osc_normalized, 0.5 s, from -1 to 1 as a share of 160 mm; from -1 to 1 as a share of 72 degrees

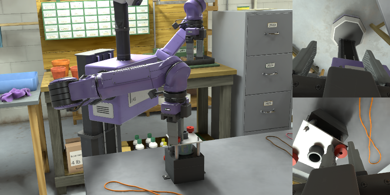R 478 -362 147, 0 0 -100, -2 -100 0, 27. L 324 153 322, 0 0 -100, 0 -100 0, 94. Base. Camera 920 -1253 550, -50 82 -26, 86 51 -4

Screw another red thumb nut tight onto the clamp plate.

[-0.003, 0.003, 0.001, 0.003, -0.001, -0.137, 1.00, 0.000, 0.000, 0.000, 0.000, 0.000, 0.000, -1.00, 0.000, 0.000, 0.000]
